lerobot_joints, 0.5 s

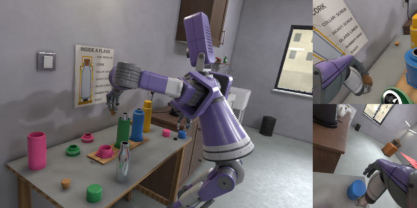R joints 119 46 -131 140 -98 94 36, 235 -246 76, -1 0 -100, -50 -87 0, 70, tips 15 4 125, 24 89 126, 6 89 126, -10 40 66. L joints 140 61 -120 118 71 -48 45, 513 194 220, 0 0 -100, -94 35 0, 25, tips 15 -26 124, 24 -67 125, 6 -67 125, -10 -43 56. Torso joints 433. Base. Camera -246 1052 571, 47 -85 -24, -85 -51 13
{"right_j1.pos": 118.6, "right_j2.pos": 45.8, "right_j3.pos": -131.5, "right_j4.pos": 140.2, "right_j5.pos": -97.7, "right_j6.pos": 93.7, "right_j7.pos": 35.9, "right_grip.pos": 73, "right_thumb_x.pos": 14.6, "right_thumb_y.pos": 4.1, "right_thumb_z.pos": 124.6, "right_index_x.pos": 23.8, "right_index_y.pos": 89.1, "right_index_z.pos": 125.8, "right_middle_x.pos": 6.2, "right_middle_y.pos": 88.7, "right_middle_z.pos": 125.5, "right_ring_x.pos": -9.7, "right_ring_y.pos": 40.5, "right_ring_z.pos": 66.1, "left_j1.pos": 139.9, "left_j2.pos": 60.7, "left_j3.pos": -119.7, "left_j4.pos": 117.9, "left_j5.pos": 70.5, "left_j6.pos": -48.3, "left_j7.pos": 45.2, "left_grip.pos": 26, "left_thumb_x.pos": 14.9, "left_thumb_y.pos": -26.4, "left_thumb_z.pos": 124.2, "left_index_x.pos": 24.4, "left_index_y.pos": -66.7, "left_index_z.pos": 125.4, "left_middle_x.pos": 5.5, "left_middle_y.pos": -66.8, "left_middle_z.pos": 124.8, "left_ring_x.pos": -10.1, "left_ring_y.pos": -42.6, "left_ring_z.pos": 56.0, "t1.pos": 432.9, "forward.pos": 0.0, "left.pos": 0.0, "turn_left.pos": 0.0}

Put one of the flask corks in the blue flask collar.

{"right_j1.pos": 118.9, "right_j2.pos": 45.9, "right_j3.pos": -131.3, "right_j4.pos": 140.4, "right_j5.pos": -97.5, "right_j6.pos": 93.9, "right_j7.pos": 36.0, "right_grip.pos": 73, "right_thumb_x.pos": 14.7, "right_thumb_y.pos": 4.2, "right_thumb_z.pos": 124.6, "right_index_x.pos": 23.8, "right_index_y.pos": 89.3, "right_index_z.pos": 125.8, "right_middle_x.pos": 6.1, "right_middle_y.pos": 88.9, "right_middle_z.pos": 125.6, "right_ring_x.pos": -9.7, "right_ring_y.pos": 40.4, "right_ring_z.pos": 65.8, "left_j1.pos": 144.9, "left_j2.pos": 45.8, "left_j3.pos": -114.0, "left_j4.pos": 128.0, "left_j5.pos": 66.2, "left_j6.pos": -71.4, "left_j7.pos": 88.1, "left_grip.pos": 11, "left_thumb_x.pos": 16.9, "left_thumb_y.pos": -46.0, "left_thumb_z.pos": 118.3, "left_index_x.pos": 22.8, "left_index_y.pos": -56.1, "left_index_z.pos": 122.6, "left_middle_x.pos": 5.4, "left_middle_y.pos": -58.1, "left_middle_z.pos": 121.3, "left_ring_x.pos": -10.0, "left_ring_y.pos": -42.6, "left_ring_z.pos": 55.9, "t1.pos": 431.6, "forward.pos": 0.0, "left.pos": 0.0, "turn_left.pos": 0.0}
